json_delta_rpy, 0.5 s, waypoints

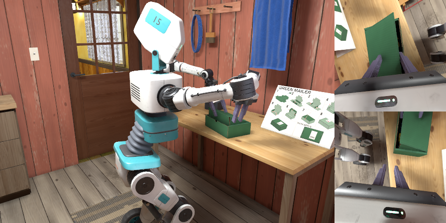R 438 -193 910, 0 34 -94, 100 0 0, 30. L 495 48 875, 21 -34 -92, -98 -1 -22, 64. Base. Camera -404 -1256 1357, 36 89 -29, 92 -38 -1

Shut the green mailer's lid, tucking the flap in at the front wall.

{"right": {"position": {"x": 0.3, "y": 0.2, "z": -0.2}}, "left": {"position": {"x": -12.7, "y": -0.4, "z": -6.7}, "rotation": {"roll": 0.1, "pitch": 13.3, "yaw": -0.5}, "grip": 0.82}}
